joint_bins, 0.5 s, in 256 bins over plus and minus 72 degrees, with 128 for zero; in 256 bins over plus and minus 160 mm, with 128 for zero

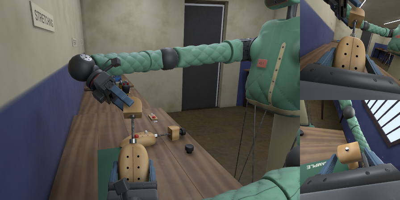R joints 87 -1 -83 37 139 -96 40, 921 203 277, -59 60 -54, 21 76 61, 84. L joints 53 26 -31 43 -38 106 -89, 939 304 141, -26 -94 22, -96 27 -1, 85. Torso joints 724. Base. Camera 1052 787 460, -31 -91 -26, -95 32 -1

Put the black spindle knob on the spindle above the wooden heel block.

134 145 125 162 124 135 133 198 128 128 128 128 128 128 128 174 129 128 128 128
